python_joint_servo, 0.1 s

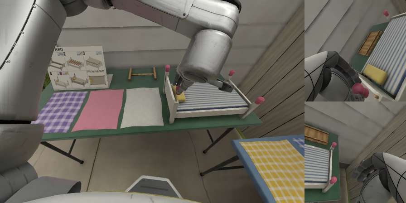R joints 122 118 -100 112 -93 78 -143, 459 -502 358, 0 0 -100, 94 -35 0, 59, tips 12 13 134, 25 89 136, 7 89 136, -11 89 131. L joints 118 30 -83 112 -108 89 -88, 482 -73 276, 17 19 -97, -97 23 -13, 21, tips 15 -29 134, 24 -66 135, 6 -66 135, -11 -61 131. Torso joints 633. Base. Head 6 48. Camera 132 5 570, 66 7 -74, 11 -99 0
right.servo_j([2.131, 2.065, -1.749, 1.954, -1.616, 1.362, -2.490])
right.gripper.move(0.059)
right.move_thumb(0.012, 0.013, 0.134)
right.move_index(0.025, 0.089, 0.136)
right.move_middle(0.007, 0.089, 0.136)
right.move_ring(-0.011, 0.089, 0.131)
left.servo_j([2.057, 0.530, -1.442, 1.959, -1.881, 1.548, -1.541])
left.gripper.move(0.021)
left.move_thumb(0.015, -0.029, 0.134)
left.move_index(0.024, -0.066, 0.135)
left.move_middle(0.006, -0.066, 0.135)
left.move_ring(-0.011, -0.061, 0.131)
torso.move(0.633)
base.move(0.000, 0.000, 0.000)
head.move(0.105, 0.837)

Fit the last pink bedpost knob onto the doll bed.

right.move_thumb(0.013, 0.013, 0.134)
left.servo_j([2.054, 0.529, -1.445, 1.957, -1.885, 1.546, -1.542])
left.gripper.move(0.006)
left.move_thumb(0.015, -0.047, 0.129)
left.move_index(0.023, -0.053, 0.131)
left.move_middle(0.007, -0.061, 0.133)
